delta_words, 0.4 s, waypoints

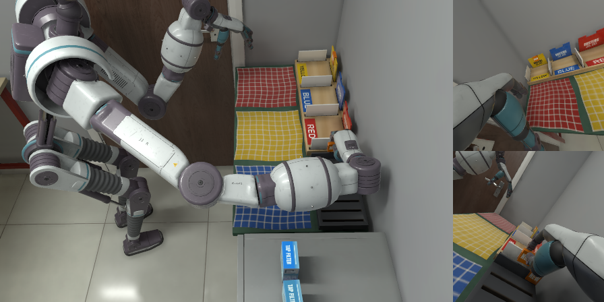R 291 1027 794, 1 90 43, 2 -43 90, 0, tips 27 73 141, 32 99 157, 7 50 80. L -46 923 1239, 0 100 0, -91 0 -41, 119, tips 21 14 152, 30 -130 154, 6 -130 154. Base. Camera 1125, -6 78 62, 100 8 0

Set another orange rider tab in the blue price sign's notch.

R left 1 up 6 near 1 cw 1t501504498i500496500m500500501 L right 0
